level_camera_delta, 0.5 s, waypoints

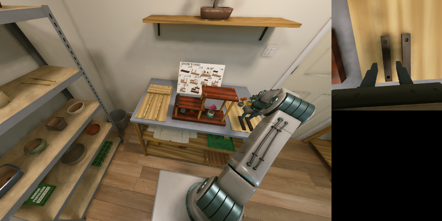R 606 648 534, 2 100 9, 98 0 -17, 40. Base. Camera 722, 0 73 69, 100 0 0

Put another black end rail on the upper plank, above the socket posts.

R500551499500500501500
